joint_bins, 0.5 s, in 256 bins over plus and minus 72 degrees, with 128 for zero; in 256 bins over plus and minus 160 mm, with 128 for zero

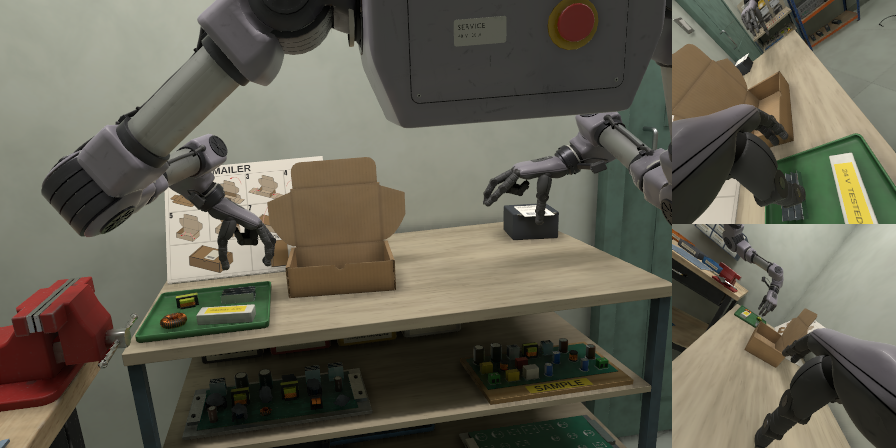R joints 11 23 106 83 -89 -60, 460 -192 999, 6 41 -91, 14 90 41, 96, tips 15 -12 123, 26 106 124, 5 106 126, -11 40 66, -27 38 60. L joints -8 54 112 80 -75 -54, 380 389 953, -2 6 -100, -35 93 6, 69, tips 15 -7 124, 24 -91 126, 5 -91 125, -11 -40 67, -27 -38 60. Torso joints 556. Base. Camera -587 179 1268, 97 2 -25, 0 -100 -8

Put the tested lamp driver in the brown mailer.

128 128 128 128 128 128 255 128 128 128 128 128 128 128 128 128 128 128 128 128 128 128 74 147 148 45 185 246 146 128 124 128 128 130 128 128 130 128 128 128 127 128 128 128 128 128 128 128
